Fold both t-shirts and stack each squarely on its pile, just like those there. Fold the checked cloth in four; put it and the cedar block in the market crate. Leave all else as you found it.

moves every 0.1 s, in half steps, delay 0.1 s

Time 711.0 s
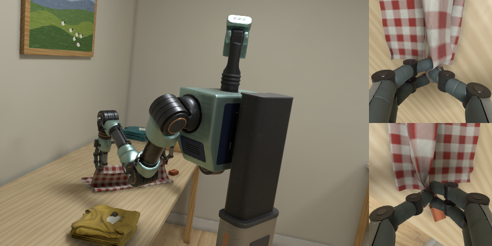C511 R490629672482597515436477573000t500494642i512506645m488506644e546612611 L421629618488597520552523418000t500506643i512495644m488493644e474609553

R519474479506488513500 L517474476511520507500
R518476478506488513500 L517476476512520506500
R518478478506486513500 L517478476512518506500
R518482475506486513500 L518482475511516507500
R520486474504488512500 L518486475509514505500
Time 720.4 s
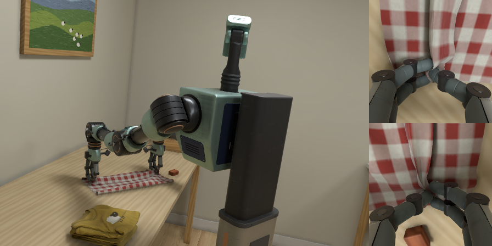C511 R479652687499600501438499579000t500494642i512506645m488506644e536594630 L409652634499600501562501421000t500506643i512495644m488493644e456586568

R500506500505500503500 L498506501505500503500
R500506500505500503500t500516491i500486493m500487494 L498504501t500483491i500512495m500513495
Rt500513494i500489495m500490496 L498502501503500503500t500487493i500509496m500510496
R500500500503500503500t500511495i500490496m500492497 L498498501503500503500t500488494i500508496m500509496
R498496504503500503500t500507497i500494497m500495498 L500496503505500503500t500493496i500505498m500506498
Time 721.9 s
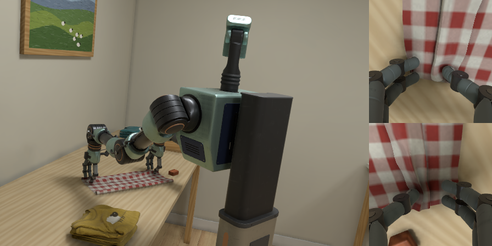C511 R475652692487598516440480577034t500474646i512525646m488525647e539600626 L406652639488598515561519423034t500526646i512475647m488475647e459593565

R497496505505500503500t500496500i500503500m500504500 L498496504505500506500t500503500i500496500m500496500
R497496503505500503500t500494500i500506500m500506500 L498496504505500503500t500506500i500494500m500494500
R498496501 L498496501504500502500
R502498499501500502500i500503500
R502498499 Lt500501500
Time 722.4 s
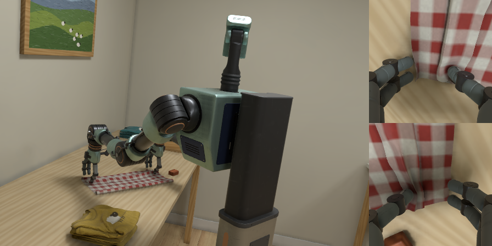C511 R474652693485597519440476576047t500467646i512532646m488532647e539601625 L405652640486597518560523424048t500533646i512468647m488468647e460594564

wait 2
R500496500 L502498499501500502500
R497494503501500502500 L498496501503500503500
R497494505503500503500 L495494504504500505500
R495494509504500505500 L494494508505500503500
R493494511504500505500 L494496508505502503500
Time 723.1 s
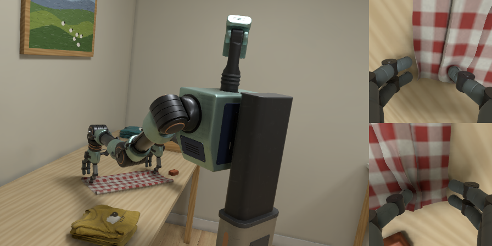C511 R473651694484597520440474576048t500467646i512532646m488532647e539600625 L404651641483597520560526424048t500533646i512468647m488468647e460595564

R493496511505500503500 L492496509507502505500
R493496511505500503500 L492496509507500505500
R490496510505500503500 L492496509505500503500
R490496510505500503500 L492496509504500505500
R490498510505500503500 L490498510504500505500
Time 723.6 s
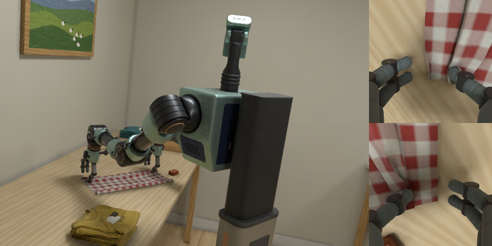C511 R471651697481595524441470575048t500467646i512532646m488532647e539599626 L402651643481595525558531425048t500533646i512468647m488468647e460594564

R492498509504500505500 L493498511505500503500
R493498511504500505500 L492496509
R495498507504500505500 L495498507504500502500
R498498504 L497496505
R500498500
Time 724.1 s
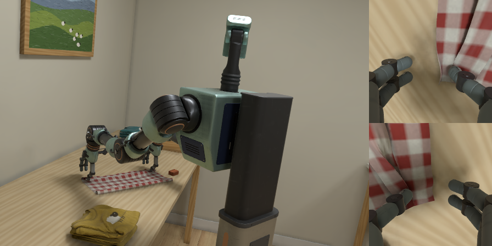C511 R469651700478594527442465574048t500467646i512532646m488532647e538598627 L399651647478594528557535426048t500533646i512468647m488468647e458592565

R500496500
hold
hold
hold
R500498500503500500500 L500498500501500502500
R498498504 L497498503
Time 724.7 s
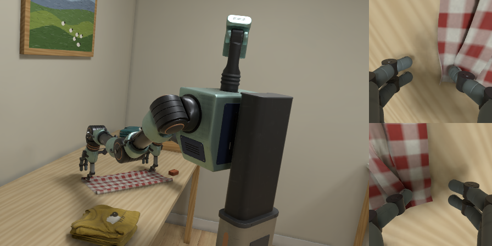C511 R468651701477593528443464573048t500467646i512532646m488532647e538598627 L399651647478593529557536426048t500533646i512468647m488468647e458591565

R495498507504500502500 L495498504503500503500
R493496511 L492496506504498505500
R493498511504500502500 L492498506
R493496511505500503500 L494496508504500502500
R494498505 L495494507505500503500
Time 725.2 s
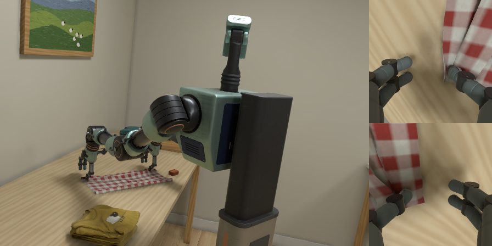C511 R466651704476592531443461572048t500467646i512532646m488532647e537596629 L397651650476592531557539428048t500533646i512468647m488468647e457589566

R493494503503500503500 L499494506
R494492502 L501492507
R496490501501500502500 L502488506501500502500
R494486499 L501486504
R494482499 L503484503500500500500
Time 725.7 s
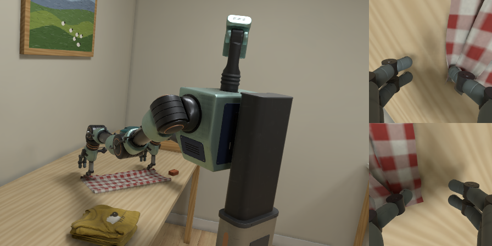C511 R464649705475591533444459572048t500467646i512532646m488532647e536595629 L396649652474591532556541428048t500533646i512468647m488468647e457588567

R494480499 L503480503
R497480500 L503478503
R499482498 L501482502
R499486498 L502486499
R500492497
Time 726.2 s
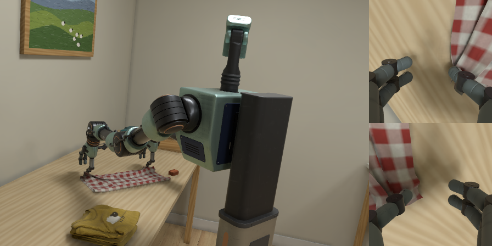C511 R463645705475591533444459572048t500467646i512532646m488532647e535593630 L396645653474591532556541428048t500533646i512468647m488468647e457586568

hold
R503498497 L503498497
hold
hold
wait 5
R504496492497500500500t500501500i500499500m500499500 L508496494500500497500t500499500i500501500m500501500
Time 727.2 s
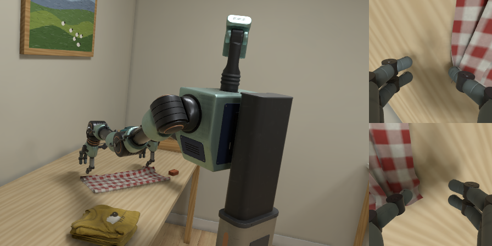C511 R463645705475591533444459572048t500467646i512532646m488532647e535593630 L396645653474591532556541428048t500533646i512468647m488468647e457586568

R505494483496500501500t500503500i500497500m500497500 L515494493499500496500t500497500i500503500m500503500
R504490473493498501500t500505499m500496500 L524492491499500493500t500495499i500504499m500504499
R503488466491498502500t500503500i500497500 L531488490500502490500t500497500i500503500m500503500
R504488461488498502500t500504499i500497499m500497499 L536486487501502489500t500496499i500503499m500503499
R502488455487500503500t500511497i500491498m500492498 L540486486500502487500t500489497i500508498m500509498
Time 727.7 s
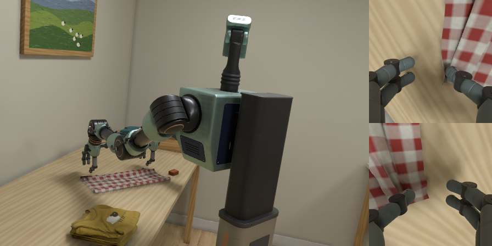C511 R464643699474593526443463574040t500471645i512528646m488528646e536596627 L402643651481593532558537428040t500529645i512472646m488472646e459591567

R501486453487500503500t500504500i500496500m500495500 L543488486500502484500t500496500i500504500m500505500
R503488453487498503500t500503501i500497501 L541486487500502484500t500498501i500503501m500503501
R503488453487498503500t500501502i500497501m500497501 L543488486500500487500t500499502i500502501m500502501
R503488453486498501500t500503501m500496501 L541486487500500487500t500497501i500503501m500504501
R503486453484498503500t500504500i500496500m500496500 L544488487499502486500t500496500i500504500m500505500
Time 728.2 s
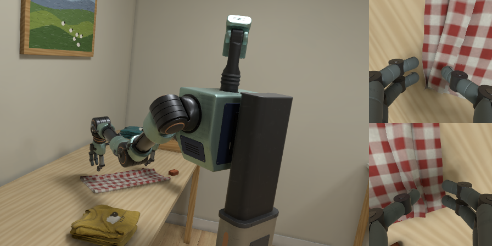C511 R464641687471594515443470577026t500478646i512522646m488521647e537600623 L413641648493594532562529427027t500522645i512478646m488478647e463596564

R503486453484498503500t500505500i500496500m500495500 L541486487499502486500t500495500i500504500m500505500
R503488453487500503500t500505500i500496500m500495500 L544488487500502484500t500495500i500505500m500505500
R503486453487500503500t500505500i500496500m500495500 L543486486501502486500t500495500i500504500m500505500
R503488456487498503500t500504500i500496500m500495500 L538488487500502487500t500495500i500504500m500505500
R503488462488498502500t500504500i500496500m500495500 L534490488498500488500t500496500i500505500m500505500
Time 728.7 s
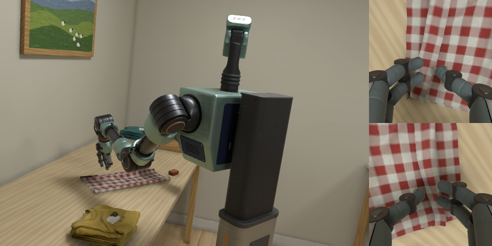C511 R464638675468595503443478580013t500485645i512516646m488514647e537603619 L424638645505595532564522426013t500515645i512484646m488486647e467599563

R503492472491500502500i500496500 L526492491500500490500
R502494480493500501500t500502499i500499499m500498499 L519494495t500498499i500501499m500502499
R501496489t500506498i500496499m500495498 L510496497t500494498i500504499m500505498
Rt500500501i500498500m500499500 Lt500500501i500502500m500501500
Rt500499501m500501501 Lt500499500i500501500m500501500
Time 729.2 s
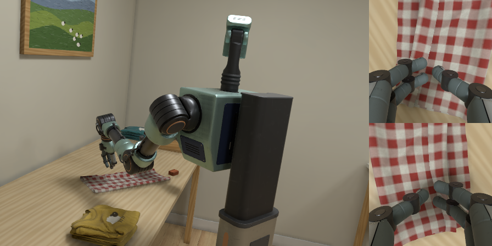C511 R464637670468595498443482580003t500490644i512512646m488509646e537603617 L428637644509594532565519426003t500510644i512488646m488491646e468600562

Lt500503501i500500501m500498501
R502500499
R502508499e501508504 L500508497e494506502
R502524499e500524503 L500524497i500501500e494522502
R502540499e501538504 L502540499e496536501
R502548499e500544503 L502548499e496542501
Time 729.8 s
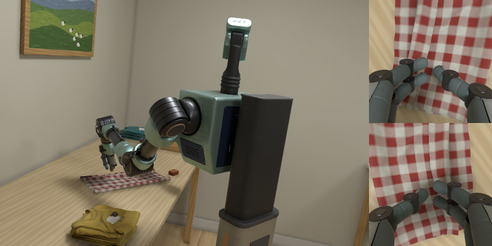C511 R464642670468595498443482580006t500488646i512511646m488511647e537608617 L428642644509594532565519426006t500512645i512489647m488489646e468605562

R502544499e500544503 L502544499e496542501
R502534499e498542504 L503534497e494540502
R502516499e498524504 L502516499e495522504
L502502499
hold
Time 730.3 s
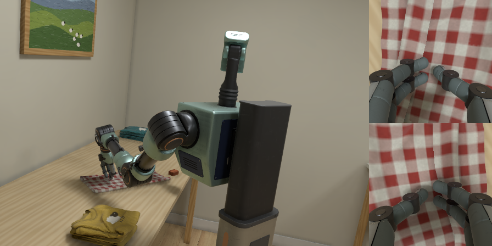C511 R464649671468595498443482580006t500488646i512511646m488511647e537616617 L428649644509594532565519426006t500512645i512489647m488489646e468613562

hold
hold
R502504499 L502504499499500498500
R503508497 L502508499497502497500
R502514496497500500500 L500512497
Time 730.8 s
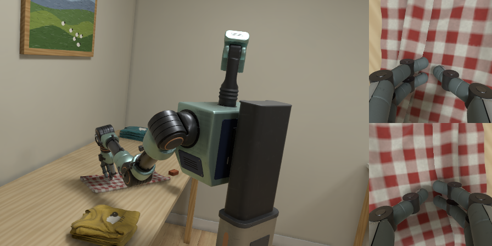C511 R464650671468595498443482580006t500488646i512511646m488511647e537616617 L428650644510595531565518426006t500512645i512489647m488489646e468612562

R502514496 L502512496499502498500
R503512497497498500500 L502514496497500497500
R503510497499498498500 L503510497
L502506499499500498500
R500500497
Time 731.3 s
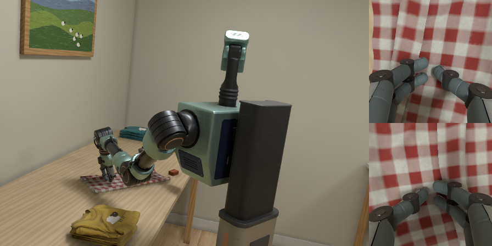C511 R465654670469595496442484580006t500488646i512511646m488511647e538616617 L428654644512595529564515425006t500512645i512489647m488489646e467612562

hold
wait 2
R500500497 L502500499
R500502497 L502502499
R499504498 L502502499
R499504498 L503502500
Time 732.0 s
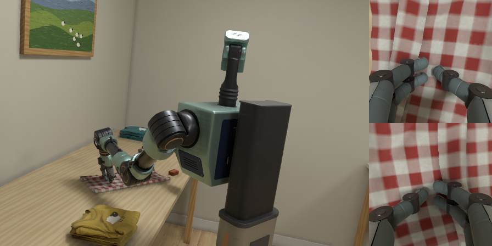C511 R464654670469595496442484580005t500488646i512511646m488511647e538616617 L428654644512595529564515425006t500512645i512489647m488489646e467612563

R500504497t500499500 L503504500
R502504499 L503504500
L501504502
Rt500498501
hold
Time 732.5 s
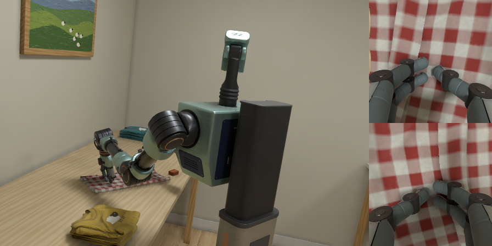C511 R464654670468595496442484580005t500489645i512511646m488511647e538616617 L428654644512595529564515425006t500512645i512489647m488489646e466611563

L502504499
Rt500498501
hold
Rt500495501i500502501m500503500 Lt500503501i500497500m500497500
R498504501496500498500t500494501 L498504501499502498500t500504501m500496500
R497504503495498497500t500491501i500504500m500506500 L498504504496502498500t500506501i500496500m500494500
R498502504493498495500t500491501m500506500 L498504504495502497500t500507501i500497500
R498504504495498494500t500490502i500504500m500507500 L497504503t500508501i500496500m500496500
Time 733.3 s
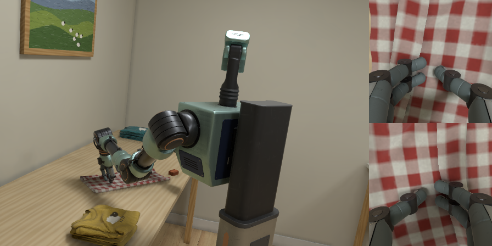C511 R463654670470595494442486580012t500485645i512514647m488514646e537615619 L428654645513595527564513424012t500515645i512486647m488485646e465610564

R498504504496498495500t500491501i500504500 L497502503497500497500t500509501
R500504503497498497500t500489501i500505500m500504500 L497502503497500497500t500510501i500495500m500495501
R500504503496500498500 L498502501497502497500t500510501
R500504503496500498500t500489501i500505500m500503500 L498504501496502498500t500511501i500495500m500495500
R500504503 L498504501t500509501
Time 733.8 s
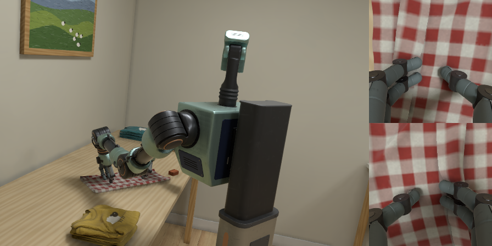C511 R462654672473596490440492580028t500475645i512520647m488520646e535611623 L426654646516596525563509423027t500523645i512480647m488480647e462606566

R500502503499498498500t500490501i500505500m500506501 L498502501499500498500t500511501i500495500m500494500
R500504503m500506501 L498504501499500498500
R498504501499500498500t500491501i500505500m500508501 L498504501499500498500t500510501i500495500m500494500
R498504501499500498500m500508500 L498504501
R498504501t500492501i500505500m500510500 L498504501499500498500t500509501i500496500m500496500
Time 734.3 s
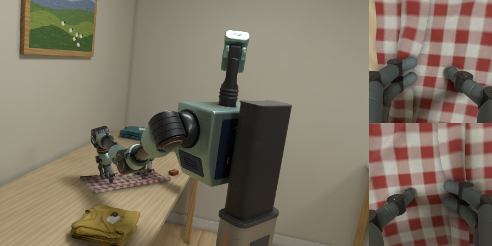C511 R461654673474596488440493580042t500467645i512527647m488527646e534608625 L425654647517596523563508423041t500531645i512473647m488473646e460603568

R500504503499500498500t500494501i500503500 L500504500t500508501i500497500m500497500
R500504503499500498500t500493501i500504500m500508500 L500504500497502500500t500509501i500495500m500496500
R500504503i500503500m500502500 L498504501m500496500
R498504501499498498500t500493500i500505500m500503500 L500504503499500498500t500510501i500495500m500495500
R498504501m500500501 L500504500
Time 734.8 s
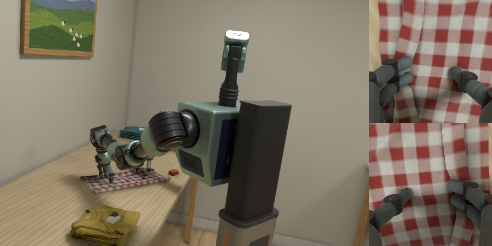C511 R461654674475596487440495579053t500463646i512531647m488535646e533606627 L425654648518596522563506422052t500537645i512468647m488469646e459600569

R500504503t500492500i500505500m500502500 L500504500t500509500i500495500m500494500
R500504503t500494500m500504500 L500504500i500497500m500496500
R500504503t500496500 L500504500
Rt500498500m500505501 L500504500t500504500i500501500m500501500
Rt500501500i500498500m500499501 L502504499500500500500t500495500i500504500m500504500
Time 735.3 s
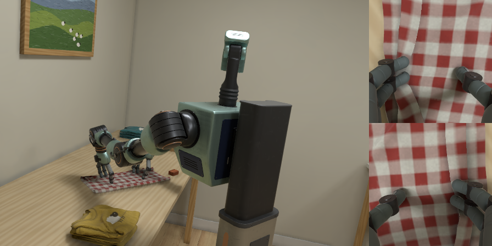C511 R460654675475596487439495579062t500457645i512537647m488535646e532604628 L424654649519596522563505422063t500543645i512464647m488464646e457597570

Rt500507499i500494499m500495500 Lt500488499i500508499m500508499
Rt500512499i500491499m500492499 Lt500484498i500511498m500510499
Rt500511499i500492499m500492499 L502502499500500500500
Rm500493500 Lt500493500i500506500m500507500
Rt500503500i500497500m500495500
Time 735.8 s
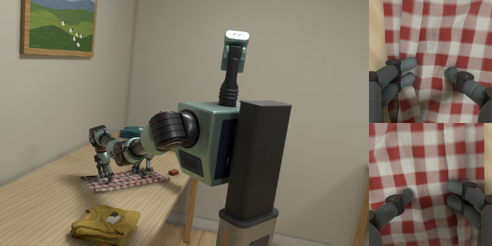C511 R460654675475596487439495579042t500469644i512528646m488529645e532604628 L424655650519596521563505422037t500528644i512475645m488473645e457596570

Ri500497500m500495500 Li500502501
Rm500497501 Li500502500m500503500
Rt500500501i500499501 Li500501500
Rt500499501 Lt500501500
Lt500501501m500502501
Rm500498500 Lm500501501
Lt500501501i500499501
hold
Li500500501m500501500
Li500501500
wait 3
R502498499500500500500 L502498499500500500500
hold
hold
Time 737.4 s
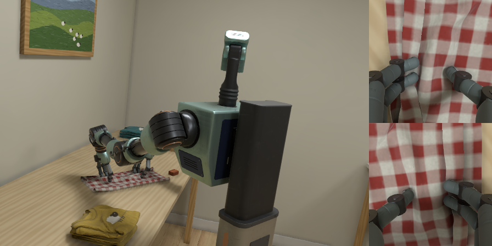C511 R460654676475596487439494579039t500469645i512525647m488525646e532605628 L423654650518596522563505422035t500529646i512477647m488477646e457596570

Lm500501500
hold
Rt500499500i500502500m500502500 Lt500501500i500498500m500498500
Rt500495500i500507500m500508501 Lt500506500i500492500m500492501
Rt500492500i500512500m500513500 Lt500510500i500486500m500486500
Rt500492500i500511500m500513500 Lt500510500i500486500m500486500
Rt500495500m500511500 Lt500507500i500491500m500488500
Ri500504500m500508500 Lt500505500m500494500
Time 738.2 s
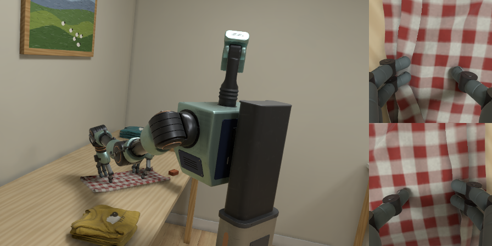C511 R460654675475596487439495579059t500461645i512537647m488538646e533604628 L424654650519596522563505422059t500539645i512463647m488462646e457596570

Rm500504500 Lt500504500m500498500
Rm500501500 L502498496
Rm500498500
Rt500498500
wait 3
Rt500498500i500502500m500501500 Lt500502500i500498500m500499500
R502500499t500497500 L503500497m500498500
R502502499499500498500i500502500 L503502497499500498500t500503500i500497500m500497500
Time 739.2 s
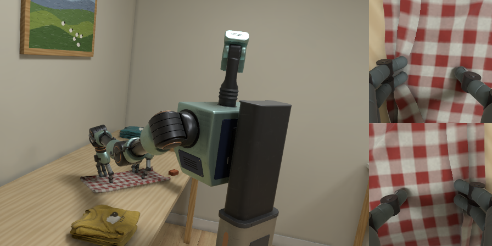C511 R460654676475596487439495579063t500459645i512539647m488540646e533604628 L424654650519596522563505422064t500542645i512461647m488461646e457596570

R502504499497500497500t500496500i500503500m500503500 L502504499t500504500i500497500m500496500
R500504500t500496501i500502500 L500504500i500498500
R498504501t500494501i500503500m500505501 L500504500t500506500i500497500m500493500
R498504501497500500500i500501500 L498504501499502498500t500504500i500498500m500494501
R498504501t500493500i500504500m500509501 L498504501t500507500i500495500m500490500
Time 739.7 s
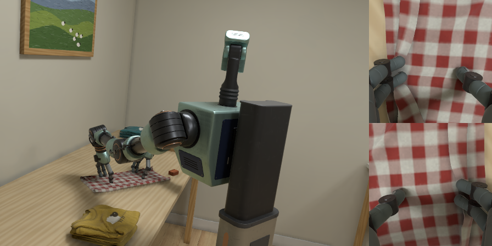C511 R459654676476596486439496579069t500456646i512542647m488540646e532602630 L423655650519596521563504422069t500544645i512458647m488459646e456593572

R497504503t500494500i500502500 L498504501t500505500i500496500m500491501
Rt500495499i500505500m500512500 L498504501t500507500i500493500m500488500
R500504503499500498500t500499500i500503500m500511500 Lt500505500i500498500
R500504503t500499500i500504500m500511500 L500504500t500506500i500497500m500488500
R500504503 L499504498497500500500m500489500
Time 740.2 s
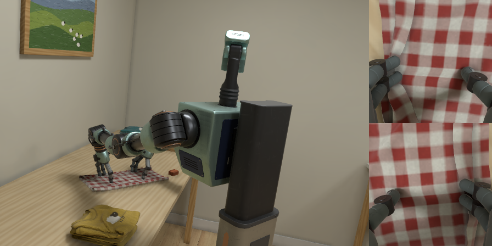C511 R459654676476596486439497579081t500449646i512547647m488549647e531601631 L423655651520596521562504422082t500551645i512452647m488453646e455590573

R500504503t500498500i500504500m500508499 L499504498t500506500i500497500m500487499
R498504504 L499504498i500498500
Rt500496499i500504500m500506499 L500504500t500505500i500497500m500490499
R498502501i500502500m500505500 L500502500t500505499e481440515
R500502503t500494500i500503500m500506500 Lt500506499i500496500m500489499e484438513
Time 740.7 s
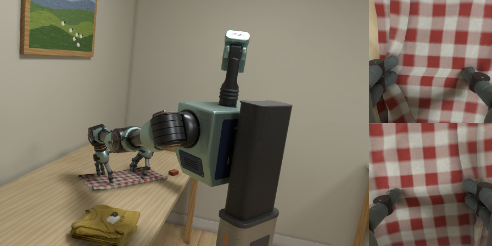C511 R458654677476596485439497579089t500447645i512552647m488556646e530598632 L422655652520596520562503422091t500555646i512449647m488446646e452580575

R500502503i500502500m500504500 L502502493
R501500502t500493500i500504500m500506500 L502500493t500505500i500497500m500491499e497508500
R502496499i500503500 L501494494t500504500e508548491
R502490499t500494499m500504500 L503488495m500496499e511554488
R502482496m500501500 L505482493t500499500m500497500
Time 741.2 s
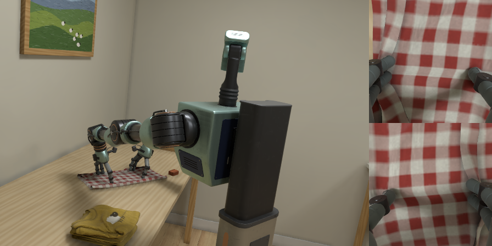C511 R457654678477596485439497579099t500442646i512555647m488560646e530597633 L421655653520596520562503422104t500561645i512445647m488437646e452579576

R502474496t500502500m500502500 L505474493t500492501i500502500m500505501
R503474497t500508501i500498500m500497501 L505472493t500486501i500507500m500511502
R502480499t500503501i500500499m500499500 L505478493t500498500i500499500m500507501
R502490499t500501500i500501500m500495500 Lt500504500i500499500m500501500
Ri500501500m500496500 Lt500499500i500504500m500503500
